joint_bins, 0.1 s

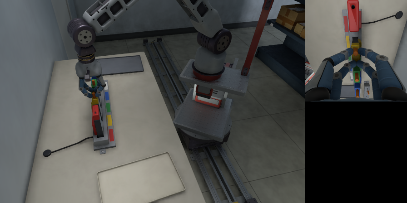R joints 34 36 83 -1 60 20, 810 -360 190, 0 -2 -100, 60 -80 2, 9, tips 19 -13 146, 18 12 147, -18 8 147, -18 -6 147. Torso joints 389. Base. Camera 1335 142 744, -68 -31 -66, -42 91 0

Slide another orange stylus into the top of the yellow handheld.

128 128 128 128 128 128 17 128 127 128 128 128 128 128 128 128 128 128 128 128 128 128 128
